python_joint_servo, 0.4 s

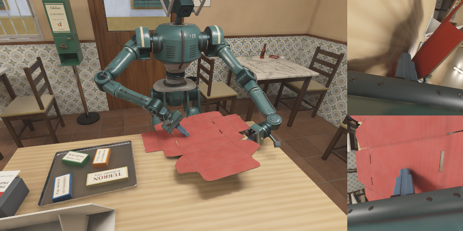R joints 56 43 -83 98 81 -32 34, 477 -50 883, 26 69 -68, 30 -72 -62, 0. L joints 58 20 -56 26 131 -65 -10, 650 147 900, 29 -88 -38, 12 -36 92, 0. Torso joints 455. Base. Camera 1210 -271 1474, -83 17 -54, 20 98 1
right.servo_j([0.974, 0.753, -1.446, 1.718, 1.410, -0.562, 0.591])
right.gripper.move(0.000)
left.servo_j([1.007, 0.357, -0.975, 0.461, 2.281, -1.131, -0.175])
left.gripper.move(0.000)
torso.move(0.455)
base.move(0.000, 0.000, 0.000)

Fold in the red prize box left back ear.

right.servo_j([0.961, 0.744, -1.453, 1.697, 1.407, -0.557, 0.581])
left.servo_j([1.011, 0.353, -0.976, 0.453, 2.281, -1.134, -0.175])
